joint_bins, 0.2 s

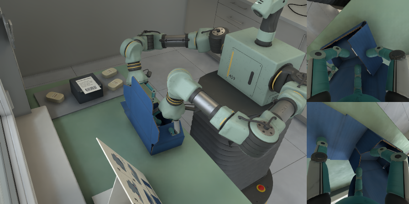R joints 69 51 -56 108 -114 101 118, 481 -181 58, 6 50 -86, 9 86 50, 97, tips 0 -87 146, 33 22 141, -34 24 141. L joints 92 22 -76 95 -119 113 122, 487 24 107, -2 -23 -97, 9 97 -23, 43, tips 0 30 132, 25 -15 133, -25 -15 133. Torso joints 180. Base. Camera 955 639 839, -43 -65 -63, -85 52 4

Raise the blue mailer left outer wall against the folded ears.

128 128 128 128 128 128 128 180 128 128 128 128 128 128 128 128 128 130 146 133 130 137 130 113 89 128 130 128 128 128 128 128 128 128 128 128 128 128
